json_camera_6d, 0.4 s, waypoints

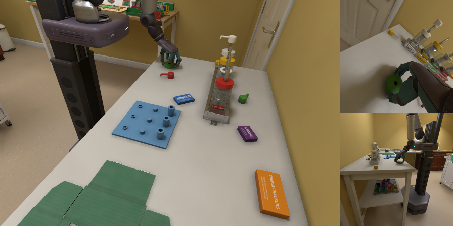R -2 -262 975, -7 77 63, 97 20 -14, 52, tips 15 13 124, 24 80 125, 6 80 126, -10 41 61, -21 40 56. Base. Camera 1289, 7 -77 -63
{"arm": {"position": [-0.002, -0.262, 0.975], "rotation": [0.236, -0.599, 0.765, 0.969, 0.201, -0.141], "gripper": 0.052, "thumb": [0.015, 0.013, 0.124], "index": [0.024, 0.080, 0.125], "middle": [0.006, 0.080, 0.126], "ring": [-0.010, 0.041, 0.061], "little": [-0.021, 0.040, 0.056]}, "base": [0.000, 0.000, 0.000]}

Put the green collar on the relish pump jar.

{"arm": {"position": [0.029, -0.328, 0.839], "rotation": [0.113, -0.619, 0.777, 0.991, 0.125, -0.044], "gripper": 0.037, "thumb": [0.015, 0.017, 0.124], "index": [0.023, 0.078, 0.125], "middle": [0.006, 0.077, 0.125], "ring": [-0.010, 0.041, 0.062], "little": [-0.021, 0.040, 0.056]}, "base": [0.000, 0.000, 0.000]}
